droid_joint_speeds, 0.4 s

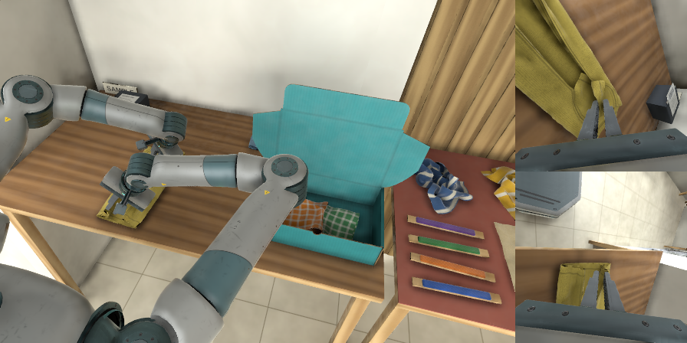R joints 97 23 -95 124 -100 52 -71, 468 105 47, 8 58 -81, 2 81 58, 12. L joints 110 4 -121 81 89 -89 43, 711 94 34, 28 50 -82, 40 71 57, 12. Torso joints 528. Base. Camera -55 -430 840, 70 15 -70, 24 -97 3

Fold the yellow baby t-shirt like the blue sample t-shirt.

[0.17, -0.02, 0.00, -0.04, 0.31, 0.23, -0.11, 0.85, 0.05, -0.14, -0.01, 0.00, 0.03, -0.10, 0.09, 0.90, 0.002, 0.000, 0.000, 0.000]
